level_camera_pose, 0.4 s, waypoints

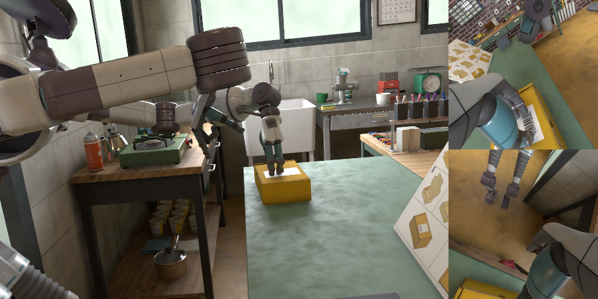R -31 269 1258, 57 82 3, -81 56 17, 84, tips 22 -14 152, 22 128 153, 9 54 93. L 124 370 1263, 1 100 3, -10 -3 100, 34, tips 22 -31 153, 30 -85 155, 6 -85 154. Base. Camera 1280, -2 23 97, 100 9 0
R492567564557582503419556517084t500500500i500500500m500500500 L531593566501600503490497600034t500500500i500500500m500500500 B500500500

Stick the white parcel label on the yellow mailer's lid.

R492567564558582503419556517084i500502500 L531595566501600502490498599036i500499500m500498500
